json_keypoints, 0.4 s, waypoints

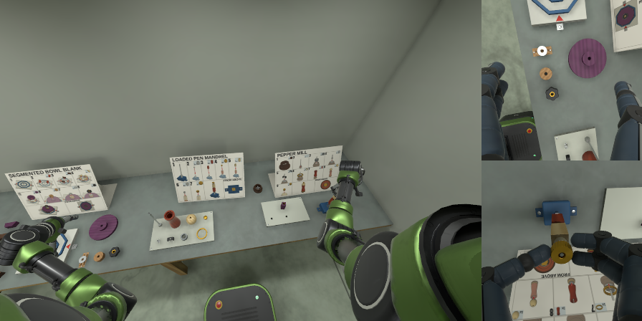R 499 -601 193, -2 7 -100, -7 99 7, 21, tips 0 -20 130, 12 18 130, -12 18 130. L 449 677 269, 15 34 -93, 97 -23 8, 126, tips 0 75 145, 12 -74 147, -12 -74 147. Base. Camera 110 -11 1037, 63 -10 -77, -15 -99 0
{"right": {"points": [500.6, -609.3, 313.2, 500.0, -620.8, 192.0, 497.3, -580.4, 195.0], "thumb": [0.0, -19.7, 129.8], "index": [11.5, 18.1, 130.5], "middle": [-11.5, 17.8, 130.5]}, "left": {"points": [430.3, 636.0, 380.3, 519.8, 660.5, 274.8, 378.0, 693.9, 263.5], "thumb": [0.0, 75.2, 145.4], "index": [11.5, -74.1, 146.5], "middle": [-11.5, -74.1, 146.5]}, "base": [0.0, 0.0, 0.000]}

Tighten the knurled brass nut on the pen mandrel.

{"right": {"points": [503.6, -608.1, 313.9, 510.4, -617.4, 193.1, 489.2, -588.1, 195.0], "thumb": [0.0, -19.7, 128.8], "index": [11.5, 10.4, 130.5], "middle": [-11.5, 16.5, 130.7]}, "left": {"points": [430.5, 635.9, 380.3, 520.0, 660.4, 274.8, 378.2, 693.9, 263.5]}, "base": [-0.1, -0.1, 0.000]}
